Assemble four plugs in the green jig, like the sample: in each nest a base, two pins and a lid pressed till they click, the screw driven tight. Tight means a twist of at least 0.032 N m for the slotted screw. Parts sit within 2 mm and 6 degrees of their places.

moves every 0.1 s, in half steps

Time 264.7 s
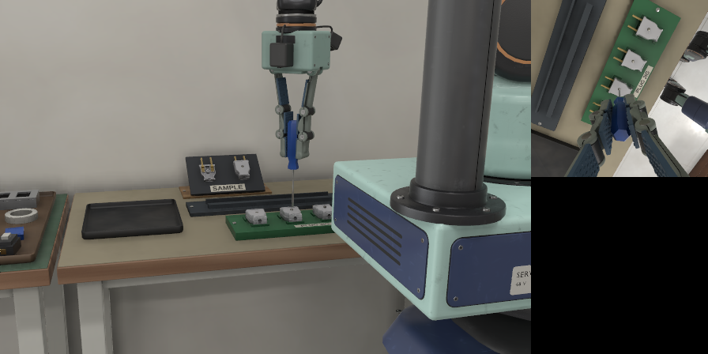C514 R511548490500600499588499452017e513427420

R496500501498380499500
R494498500498380499500e535484516
R494500498500382500500
R494500498500380500500
R497500497498382499500e530488512
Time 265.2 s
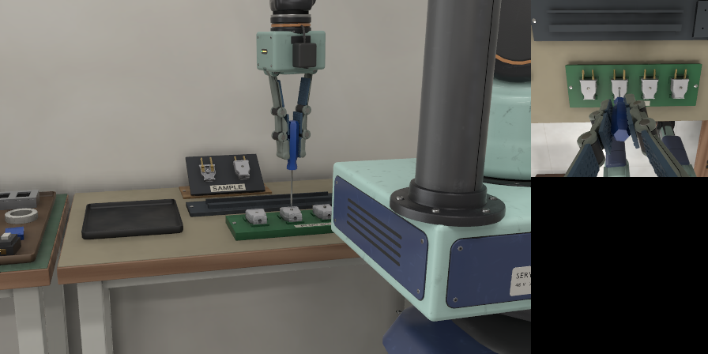C514 R509548490502600500581499558017e523422424

R499500498498382499500
R497500495500380500500
R500500494500380500500e529488508
R502500494500380500500
R501502496498380499500
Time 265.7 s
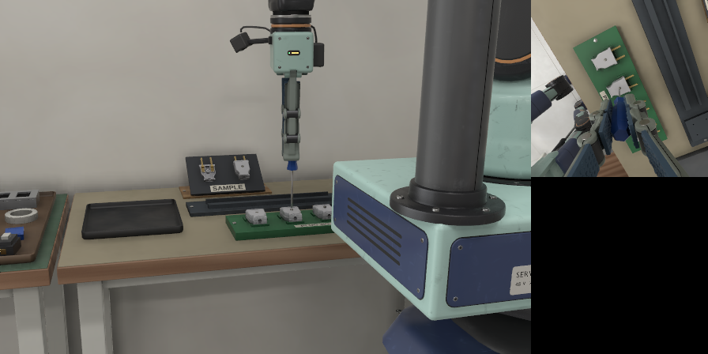C514 R509548489501600502482499598017e531419427

R503502497498388499500
R503504497500418500500
R501504498500452500500e506500502
R499502504500480500500
R496502507500498500500
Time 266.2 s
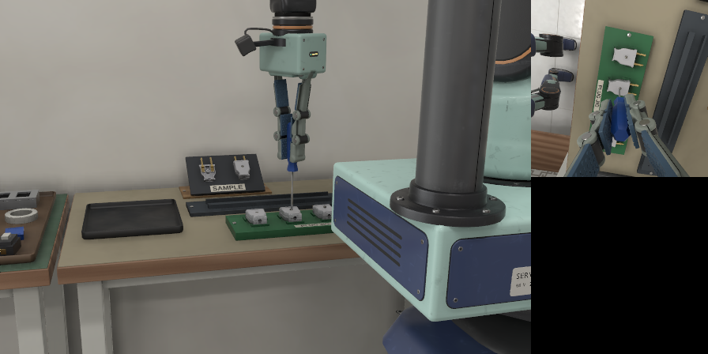C514 R510549489501600502435499576017e535419429

R499502504500514500500
R500504500500522500500
R501502498500516500500
hold
hold
